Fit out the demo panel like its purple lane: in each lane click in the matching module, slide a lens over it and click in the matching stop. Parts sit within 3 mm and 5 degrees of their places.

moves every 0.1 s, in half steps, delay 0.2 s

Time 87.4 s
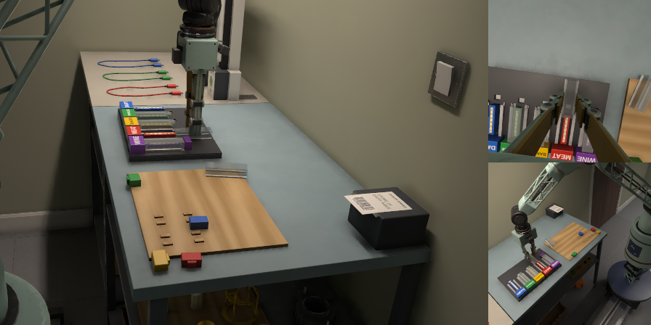C525 R479633588500600500528500404030e453476498

R447500484
R439500482
R436500481
R441500481
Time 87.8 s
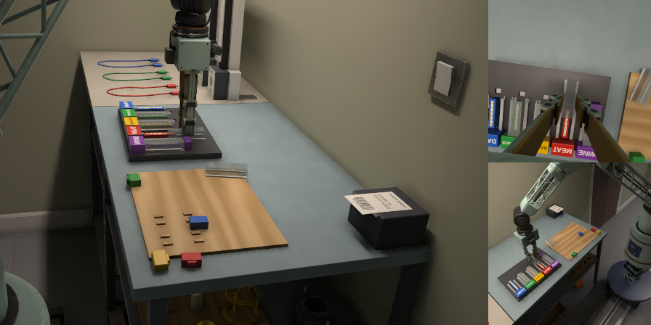C525 R471633585500600501528500404030e447473496

R453502486
R467502491
R475500493
R484500496
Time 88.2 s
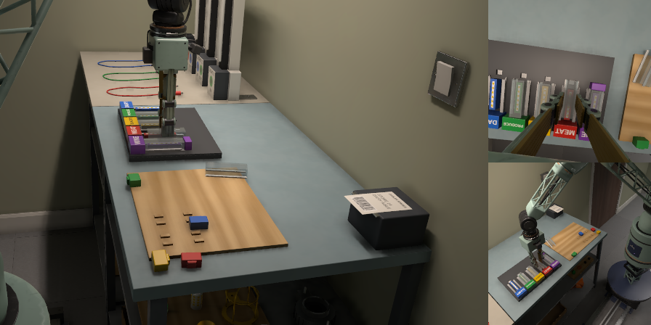C525 R460633582501600500528500404030e441470495

R492500498
hold
hold
R500500500500500500510
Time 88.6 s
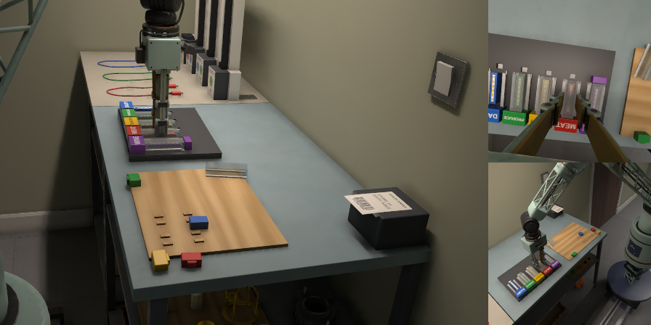C525 R457633581501600500528500404030e440469495

R500500500500500500513
R501500502
hold
hold
R500500500
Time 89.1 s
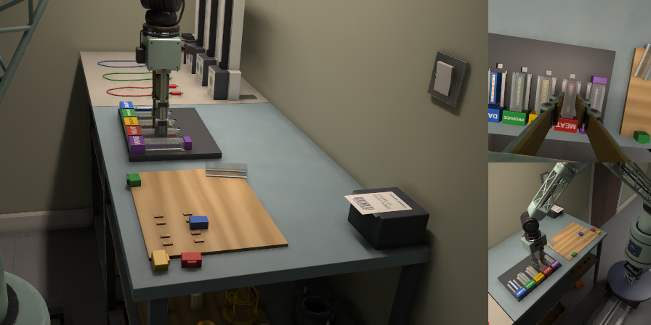C525 R457633581501600500528500404030e440469495

hold
R502496499
R507482496
R515464489500502500508
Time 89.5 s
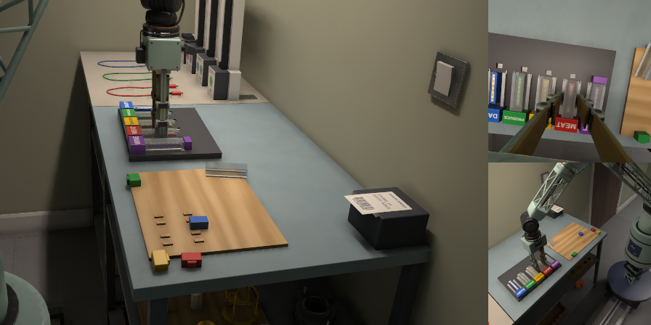C525 R457633581501600500528500404044e440469495

R531450473500504500500
R550448455498506501500
R568456441498508501500
R576468436498510501500
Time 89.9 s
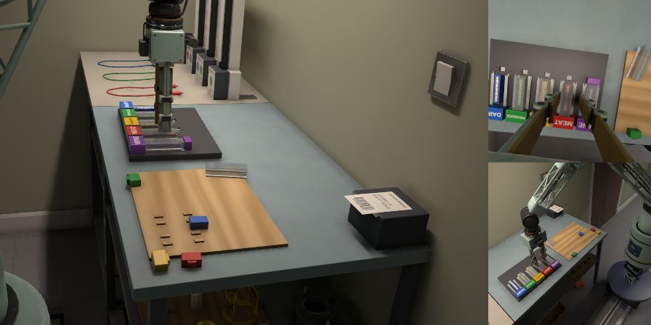C525 R462625578501600501526500404052e443462488

R579480432498512501500
R580488429497512499500
R583498427497514499500
R582504430497514499500
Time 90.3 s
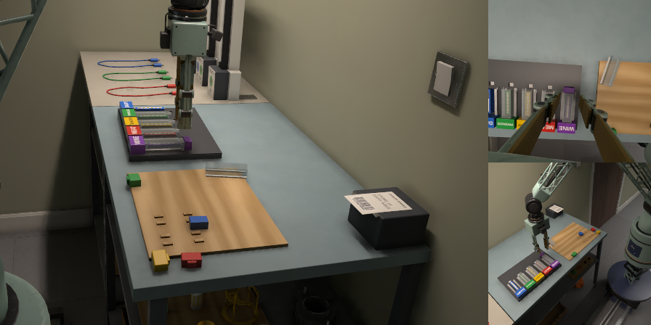C525 R478619563500600501519501402052e452455478

R580514431497512499500
R574526435498510497500
R562536447498508497500
R544542461
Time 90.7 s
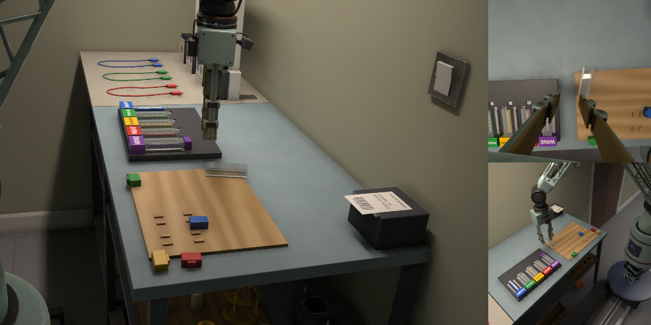C525 R495620548499600501510501400052e462453471

R527540478497502499500
R513532490
R503518498
hold
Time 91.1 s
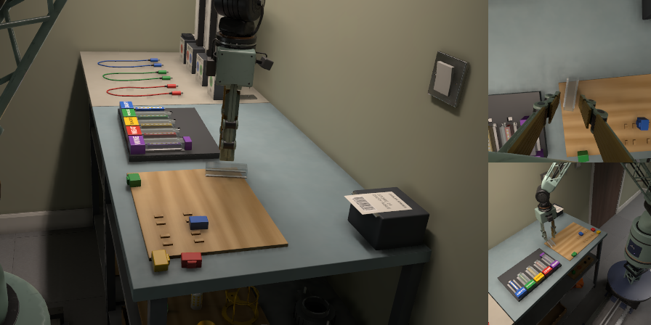C525 R503628541499600501506501400052e468456472

hold
R499500498499500498500
hold
R500500500
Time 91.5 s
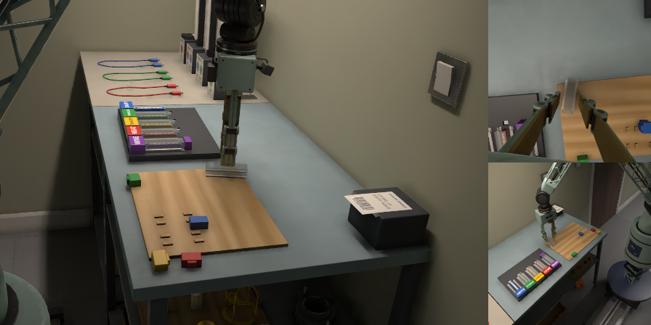C525 R503630541500600500506500400052e468456472

R500502500
R499512498
R497524499
R498528501
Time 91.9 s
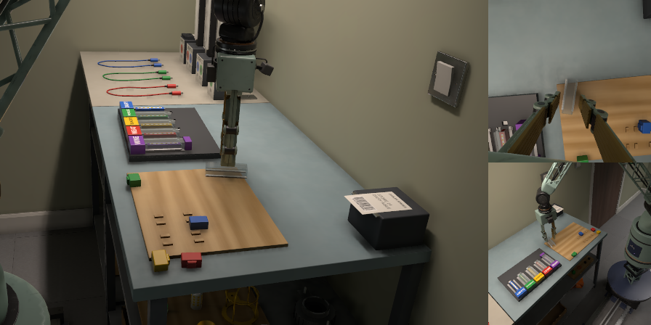C525 R503630541500600500506500400052e468457473

R498522501
R500512500
R500506500
hold
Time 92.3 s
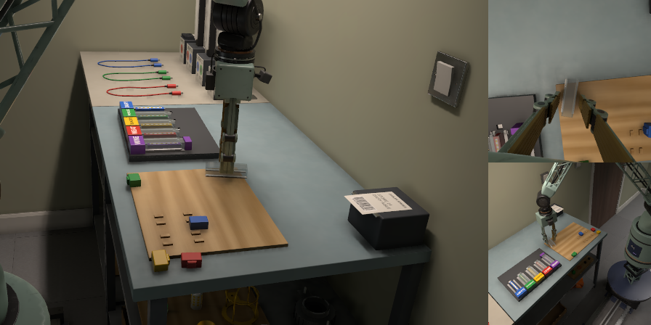C525 R503635541500600500506500400052e469459475

hold
R500498500500502500476
hold
R500500500500500500500
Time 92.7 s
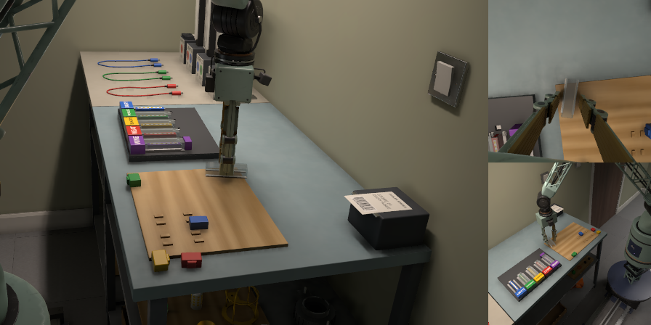C525 R503636541500600500506500400052e469459475

hold
hold
R500500500500500500495
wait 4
R499482505
R495460515
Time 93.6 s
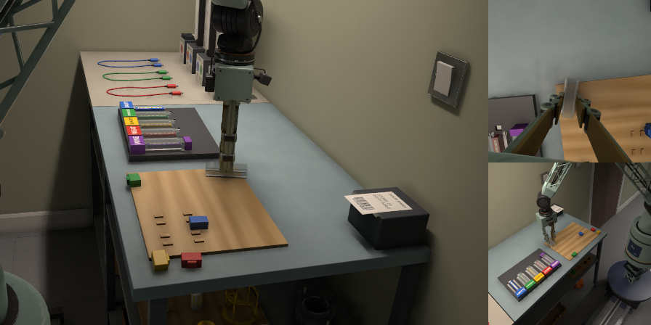C525 R503636541500600500506500400030e469459475

R486442536500498500500
R478442559500496500500
R471448579498496501500
R467456592500494500500
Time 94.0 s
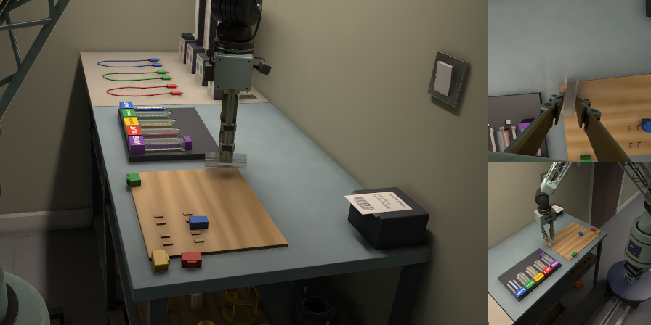C525 R501627546500600501507500400030e464456474

R464468599500492500500
R463476601503492501500
R463482604504494500500
R463486604504494500500
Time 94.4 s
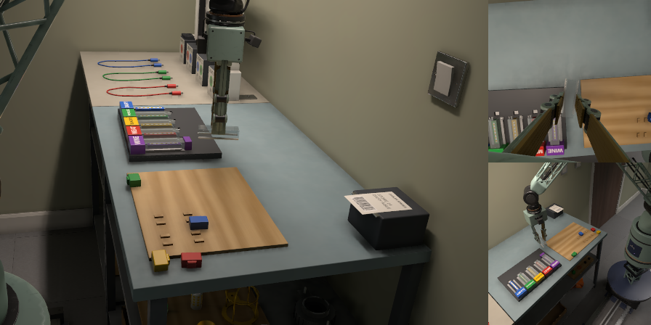C525 R494618565500600498511498401030e459461482

R461490605503492501500
R463496604503492501500
R461500605504492500500
R461504605504492500500
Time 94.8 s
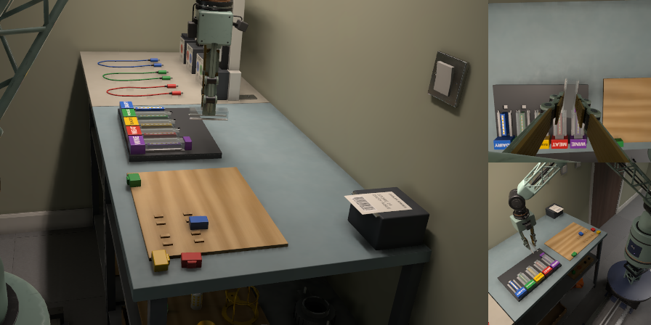C525 R486614587500600498516498401030e455472494

R463508604504492500500
R464514603504492500500
R463520601505492501500
R465526596504492500500
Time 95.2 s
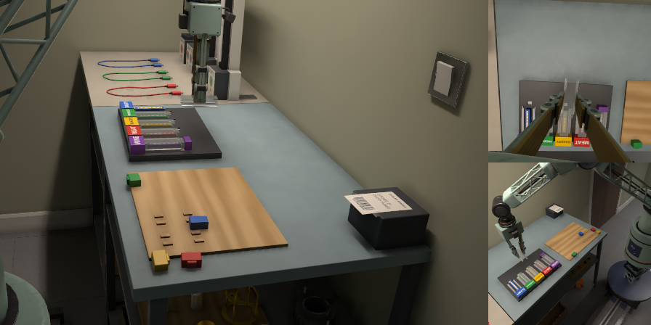C525 R479615608500600498522498402030e451487507

R468534589504494500500
R469540582504496500500
R477548568504496500500
R481552552
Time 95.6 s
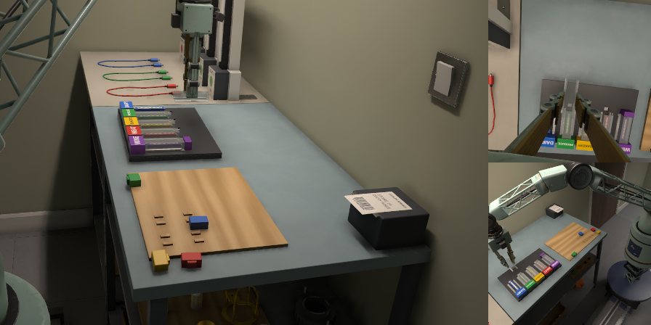C525 R472620628500600498526498404030e447508519

R491548533
R497538515
R500520504
R500508500
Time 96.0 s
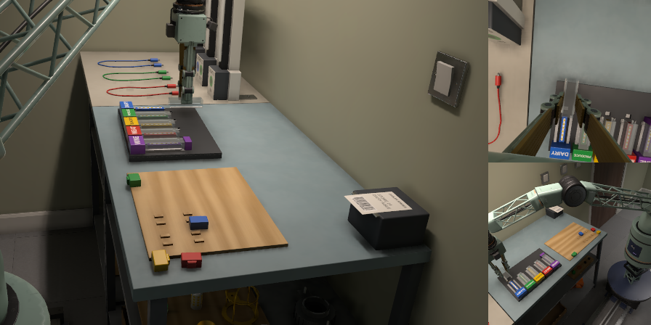C525 R469630637501600499528499404030e446520525

hold
hold
R496506500
R492508498
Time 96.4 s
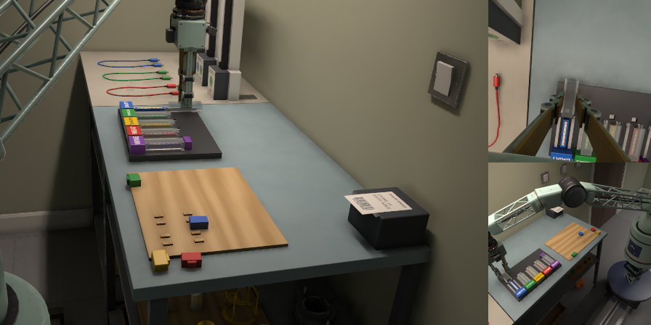C525 R469631638500600500528500404030e446519525

R489508497
R486504496
R486500496
R486500496
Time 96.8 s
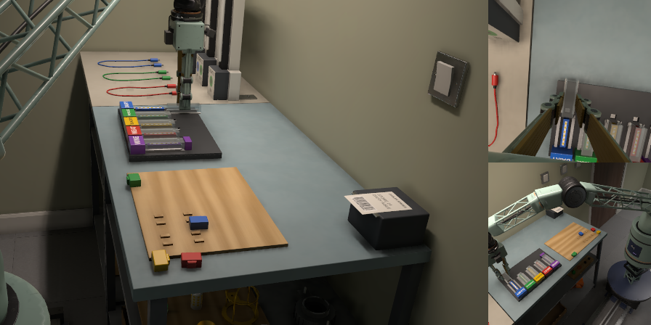C525 R467633637500600500528500404030e445519525

hold
hold
R500500500
hold
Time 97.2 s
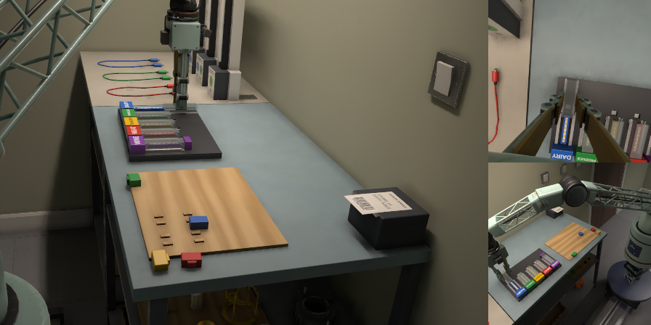C525 R465632637501600500528500404030e444517524

R497500499
R484500496
R467500491
R450500485
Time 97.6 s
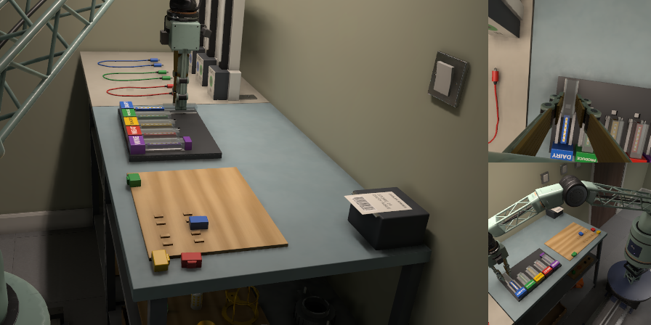C525 R464633636500600500528500404030e444517524

R438500480
R435500479
R441500481
R455500486
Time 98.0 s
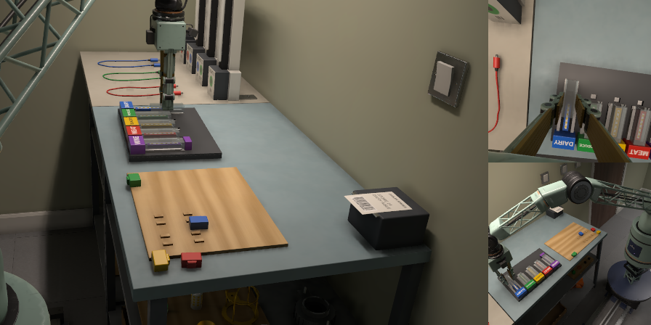C525 R452633633501600501528500404030e436509522

R466500489
R475500493
R484500496
hold
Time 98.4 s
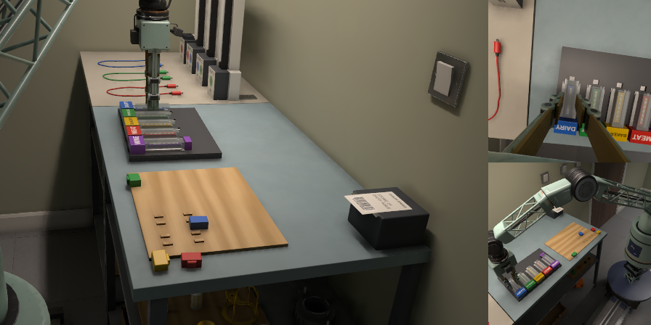C525 R444633630501600500528500404030e432505521

hold
R497500499
R495500499
hold
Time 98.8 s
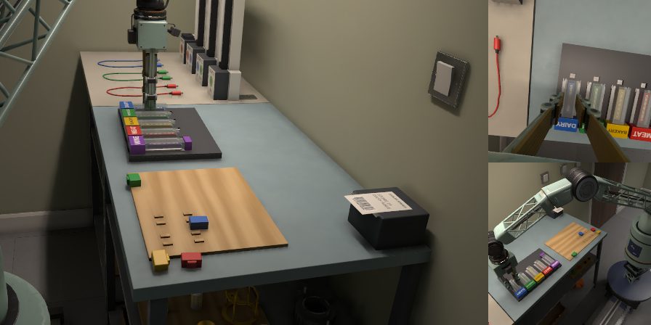C525 R443633630501600500528500404030e431505521

hold
R499500498500500500510
R500500500500500500513
R500500500
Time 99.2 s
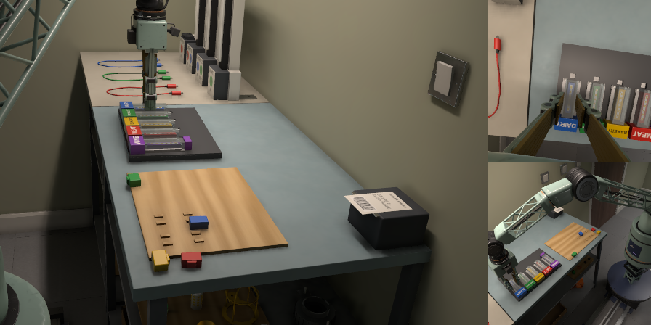C525 R443633630501600500528500404030e431505521

hold
hold
R502496499
R503480494
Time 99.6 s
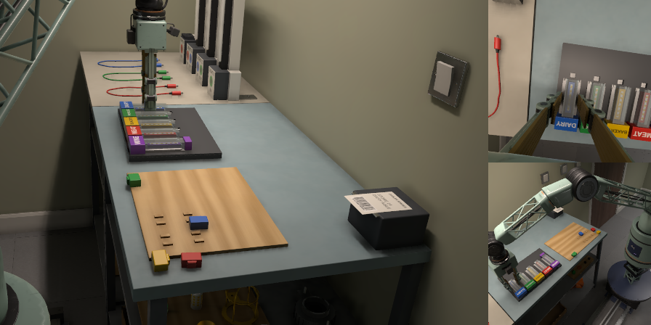C525 R443633630501600500528500404044e431505521

R504458484
R510438462497496502500
R519434436493490504500
R525442414488486507500
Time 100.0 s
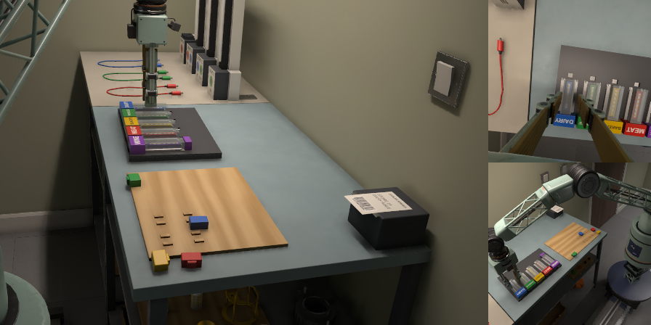C525 R444625626501600500529500404044e432498517

R524450401484482509500
R527462395481478511500
R530466391479476512500
R530474391477476513500
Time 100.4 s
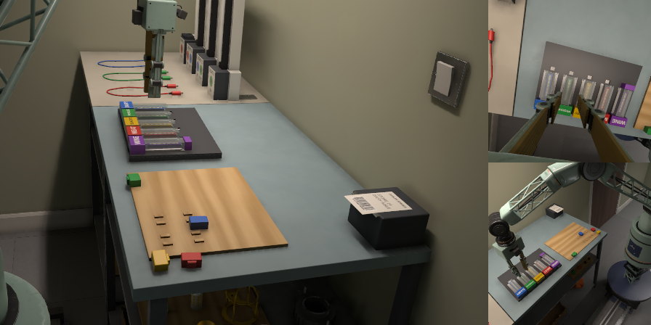C525 R449614607496600492541495409044e437482506

R529478389476476511500
R530482391476474511500
R529484389474474510500
R531488388474474510500
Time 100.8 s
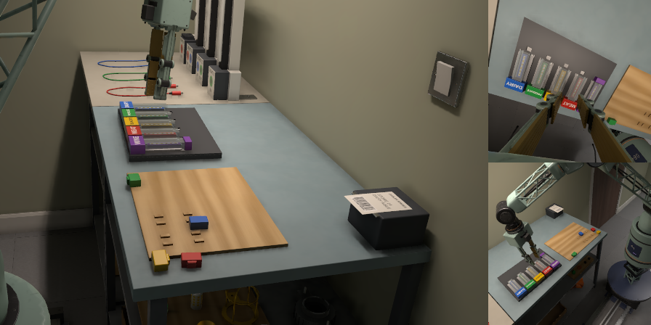C525 R455609584490597479558488419044e442473498

R530490386475472512500
R532492387475472512500
R532494390474474510500
R529498389474474510500
